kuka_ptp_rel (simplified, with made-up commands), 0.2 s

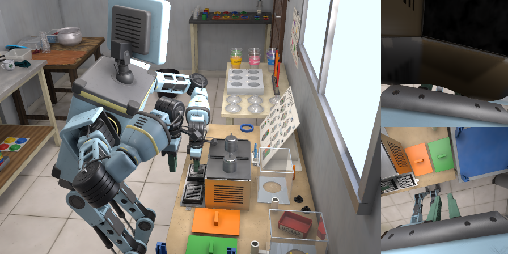R joints 134 73 -81 129 115 -108 62, 333 -321 383, 0 0 -100, 0 -100 0, 17. L joints 96 38 -105 122 65 -76 88, 350 139 49, -1 0 -100, 0 -100 0, 38. Torso joints 438. Base. Camera 545 -1314 1109, -13 86 -50, 99 13 -3

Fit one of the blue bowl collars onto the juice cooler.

R: PTP_REL {A1 0.07, A2 -0.10, A3 0.03, A4 0.03, A5 0.08, A6 -0.02, A7 0.15}
L: PTP_REL {A1 3.57, A2 3.02, A3 0.72, A4 3.86, A5 2.84, A6 -1.56, A7 -0.22}
L: GRIP(77.9)
